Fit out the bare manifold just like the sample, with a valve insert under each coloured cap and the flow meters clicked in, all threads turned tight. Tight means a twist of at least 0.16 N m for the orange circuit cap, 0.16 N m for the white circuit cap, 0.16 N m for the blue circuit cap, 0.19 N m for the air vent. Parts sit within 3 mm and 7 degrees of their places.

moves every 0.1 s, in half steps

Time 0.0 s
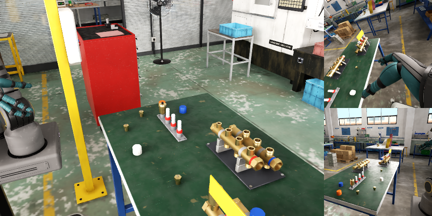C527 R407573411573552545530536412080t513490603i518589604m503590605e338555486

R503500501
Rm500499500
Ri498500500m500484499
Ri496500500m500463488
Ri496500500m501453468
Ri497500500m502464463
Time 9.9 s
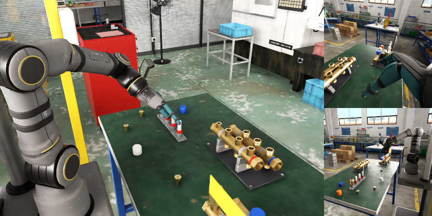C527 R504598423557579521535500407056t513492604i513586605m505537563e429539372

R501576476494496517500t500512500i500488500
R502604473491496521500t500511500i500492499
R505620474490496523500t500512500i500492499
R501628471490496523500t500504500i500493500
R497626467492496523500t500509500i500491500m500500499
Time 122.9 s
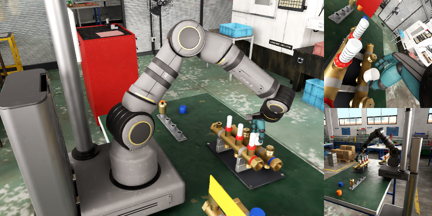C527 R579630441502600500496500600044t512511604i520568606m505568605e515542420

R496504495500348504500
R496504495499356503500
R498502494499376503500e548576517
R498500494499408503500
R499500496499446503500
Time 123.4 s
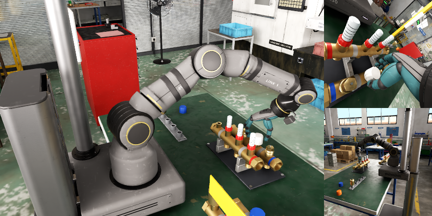C527 R578630441501600500416500554044t512511604i520568606m505568605e528558423

hold
hold
hold
hold
Rt500505500i500495500m500495500
hold
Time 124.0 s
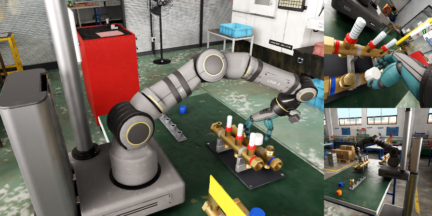C527 R578630441500600500410500544042t512512604i520567606m505567605e529560424

Ri500495500m500495500
Rt500504500i500494500m500495500
R500500500500502500500t500499500i500494500m500495500
Ri500494500m500495500
Ri500494500m500495500
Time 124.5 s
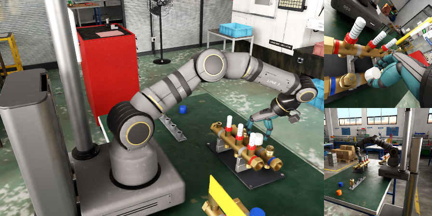C527 R578630441500600500411500545032t512514604i520559606m505559605e529560423

R500498500500506500500i500499499m500495500
R502498499500528500500m500498500
R502500499500556500500t501512498i499493498m500496498
R504500499502590499500t502521496i498488497m500492496
R502500499500616500500t502518497e456434487
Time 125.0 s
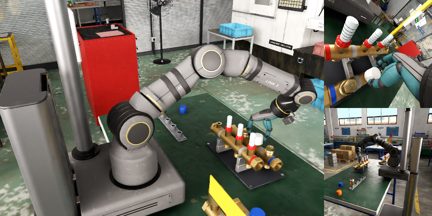C527 R578630441500600500425500567027t512516604i520557605m505556605e527555422

R501498497500630500500t503520496i498488497m500491497
R501498497500636500500t503523494i498487496m500490496
R501498497500638500500t504526493i498486496m499489496e424426494
R501498497500640500500t505529491i498484495m499488495
R501498497500640500500
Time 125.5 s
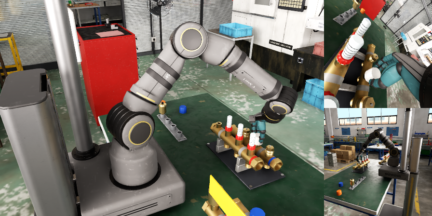C527 R579630441500600499512501599026t511516604i521556605m505555605e513540420

R500500496500640500500
R499500496500640500500i497485495
R497500497500636500500e427470512
R497502497498624501500
R497504497498612501500e433518591
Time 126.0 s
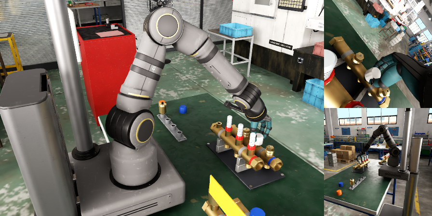C527 R579630440499600500589501545026t510518604i521557605m505556605e498532421

R497504497497602499500t507527491i497483494
R497502499497602497500
R499498503497606497500t503527491i497483495
R500496504497614497500
R500498504497624497500
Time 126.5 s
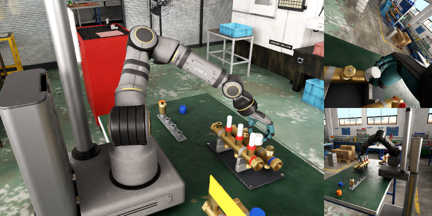C527 R578630439498600501596502470026t512518604i521557606m505556605e482553454

R499498503495622498500e494672576
R498500501496610500500t506527491
R498500501496580500500
R497500499496546501500t510527491m499486494
hold
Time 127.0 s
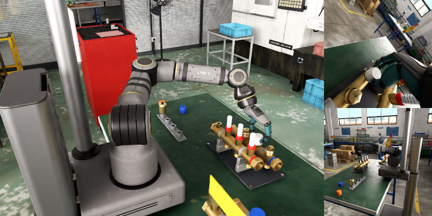C527 R578630440500600500555500417025t507518604i522556606m505557605e483578463

hold
Rt512527491
hold
Rt509520495i497489497m500489496
Rt502506499i499497499m500497499
R498500501501502502500t499499500i500501500m500501500
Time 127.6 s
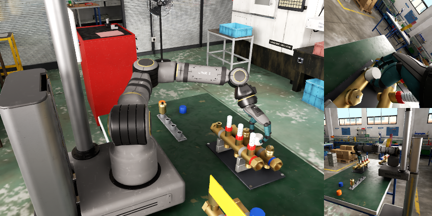C527 R578630440500600500553500415026t507518604i522557606m505558605e484578463

Rt500499500i500501500m500501500
Rt500498500i500501500m500501500
Rt501498500i500502500m500502500
Rt502495500i499507500m500505500
Rt503491500i500513499m500512499
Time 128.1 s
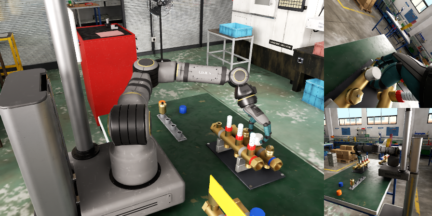C527 R578630440499600500553500415034t507515604i522561606m505562606e484578463

Rt504493500i498511499m500510499
Ri499505500m500505500
Rt503499500
hold
Rt501500501
R503498497
hold
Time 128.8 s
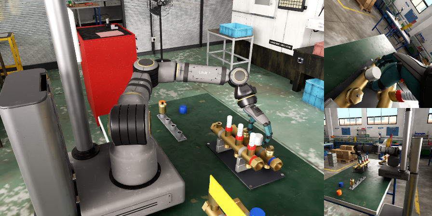C527 R578630440499600500553500415050t512508605i521571606m505570605e484578463

Ri499500500
hold
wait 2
R502494499
R502484499
R500466500
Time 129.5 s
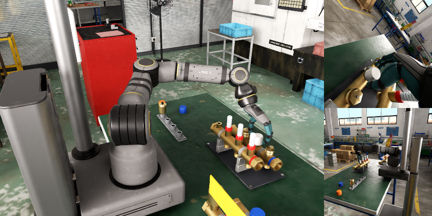C527 R578629440499600500553500415049t512508605i520571606m505570605e484578463

R500452504500496500500
R493440525500486500500e480480497
R486436546500472500500
R473442582500452500500
R459454611500434500500
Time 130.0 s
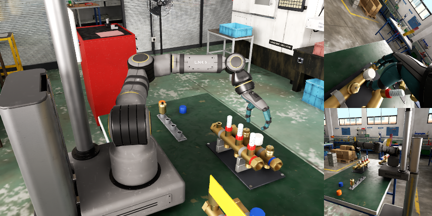C527 R576618447500600500564500423049t512508605i520571606m505570605e479573463

R446470634500422500500
R440484645500416500500e415468482
R435492649500412500500e425470479
R433496650500412500500e438468475
R431496651503412501500e453462474
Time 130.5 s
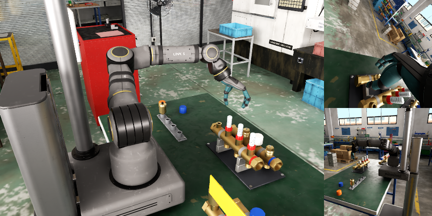C527 R564614476500600499596500472049t512508605i520571606m505570605e463566459

R430496649503412501500
R425500646503414501500
R419506642500414500500
R411512637502416499500e494468481
R407518632503418501500e502474484
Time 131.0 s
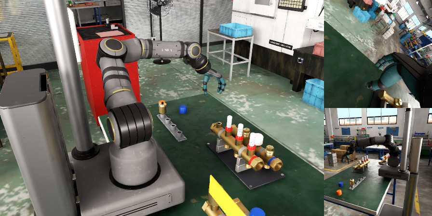C527 R548615507500600499594500533049t512508605i520571606m505570605e458558454

R401524628503420501500e509480490
R398530623501422502500e518486497
R396540617501422502500e523496504
R395552609501424502500
R391562604503428501500
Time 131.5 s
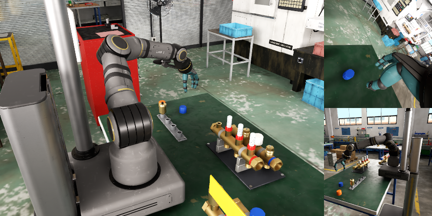C527 R526622532501600498562501579049t512508605i520571606m505570606e461556454

R391568598503430501500
R396570589503434501500
R407566579501440502500
R428552561501454504500
R451536544501468504500
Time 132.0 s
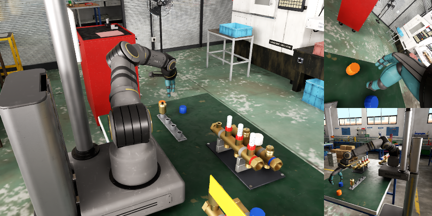C527 R505635551501600499521501598049t512508605i520571606m505570606e467563459

R475522523501482504500
R490510508
hold
hold
hold
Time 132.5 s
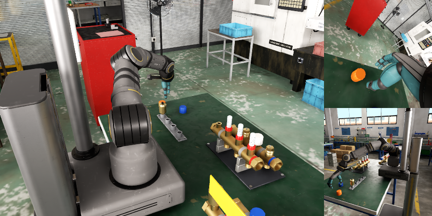C527 R501638554500600500513500599049t512508605i520571606m505570606e469566460

hold
hold
R497506497e492506501
R490516496e485508500
R480530493
R473540492
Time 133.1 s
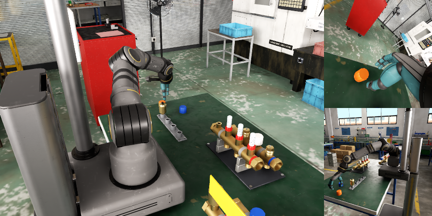C527 R499641553500600500513500599049t512508605i520571606m505570606e468567460

R475544493
R479542496502500499500
R486534497
R493524499
R497512499
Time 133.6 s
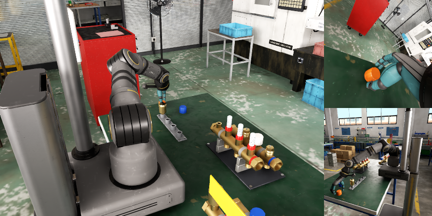C527 R496649553500600500513500599049t512508605i520571606m505570606e466569461

hold
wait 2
Rt500504500i500496500m500495500
hold
R501498497500502500500i500496500m500495500
Rt500504500i500495500m500495500
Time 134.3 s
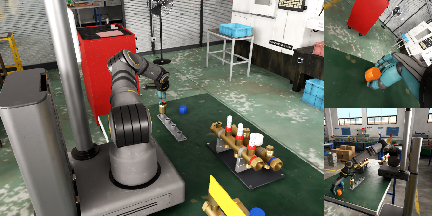C527 R496649553500600500513500599042t512512605i520567606m505566606e466569461

Rt500504500i500495500m500494500
Rt500504500i500494500m500495500
Rt500505500i500494500m500494500
R502500499500502500500t500505500i500494500m500494500
Rt500501500i500493500m500499500
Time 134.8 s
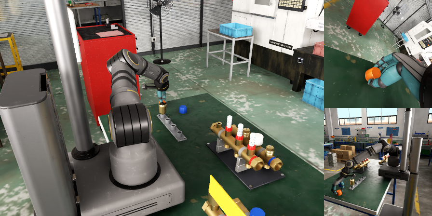C527 R496649553500600500514500599030t513516605i520559606m505559606e466569461

R502498499t500505499i500497499m500498499
R501492497t501514497i500494498m500494497
R503484497t502522494i499492497m500491496
R511468491500498500500t502519495m500492497
R527454481500494500500t502520495i499490497m500491497
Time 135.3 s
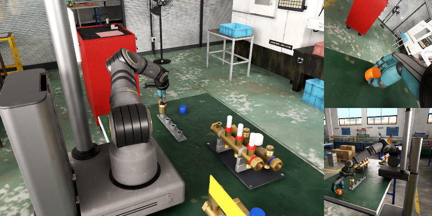C527 R496647552500600500515500599027t513518604i520558605m505558605e465568460

R551440460500490500500
R576432442500484500500
R597428424500480500500e553426466
R610430415498476501500t502522494i498489497m499490496e560434463
R616432408498474501500e562444462
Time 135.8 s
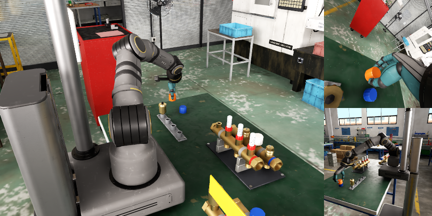C527 R511634541501600500504500600027t513518604i521558605m505557605e474554455

R619434405498474501500e565452463
R618442397500474500500m500490497e564460461
R616450391500474500500e563468464
R613462384501472502500e564476466
R610470378499472503500e565484468
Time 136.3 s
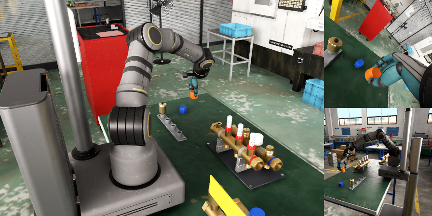C527 R535623520501600501485499599027t513518604i520558605m505557605e487546447

R606478373498470501500e565492469
R605482369498470501500e566500471
R599484365500470500500e566504471
R593488361498470501500e566510471
R587492357498470501500e566512471
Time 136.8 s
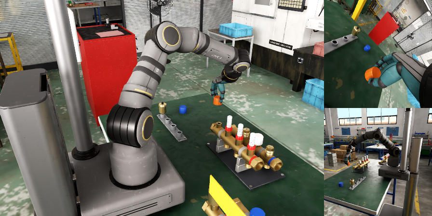C527 R556619494501600501464500593027t513518604i520558605m505557605e501545440

R582496355498470501500e567518469
R579498352500470500500e569522468
R574500352500470500500
R568500348500470500500
R561500346498468501500
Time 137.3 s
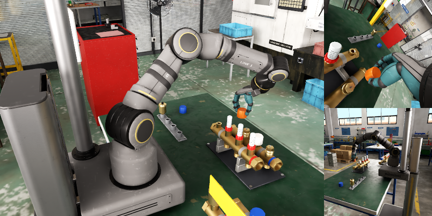C527 R572618463501600501445500583027t513518604i520558605m505557605e515549433

R553500343499468503500
R548500345499468503500e560536452
R540506359500472500500e555534450
R534510381500476500500e546530449
R525514417500482500500e533522454
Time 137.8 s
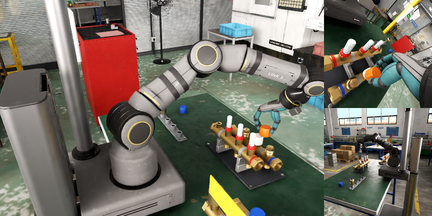C527 R582619433500600501428500569027t513518604i520558605m505557605e527556423

R516512448e521514468
R507508475e510506483
hold
hold
R499500498
hold
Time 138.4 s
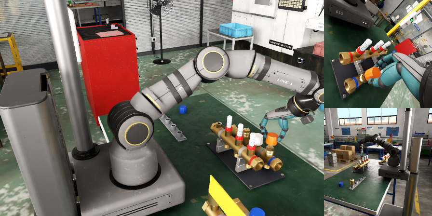C527 R584621426500600501425500566027t513518604i520558605m505557605e530557418

R500500500500498500500
hold
hold
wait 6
R500502500
R499506498
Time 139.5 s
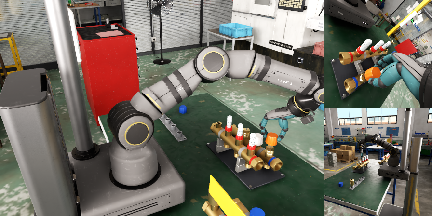C527 R584621427500600501424500566027t513518604i520558605m505557605e530557418

R499512498
R499518498
R500524500
R500526500
R500528500
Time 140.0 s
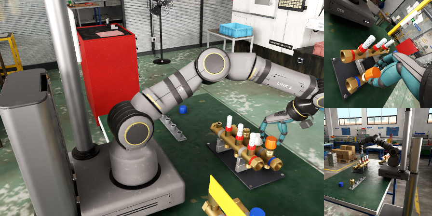C527 R584625427500600500424500566027t513518604i520558605m505557605e530559419

R500526500
R501522497
R501516497
hold
hold
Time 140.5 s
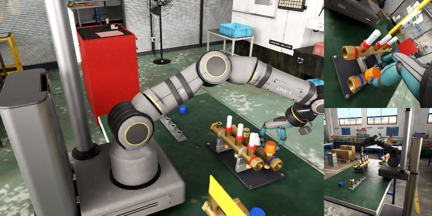C527 R584629427500600501424500566027t513518604i520558605m505557605e531560419

hold
R500500500500528500500t503525493i498487497m500489496
R500500500500558500500t503525492i498486496m500488496
R501500497500596500500t503526492e464446502
R501500497500620500500
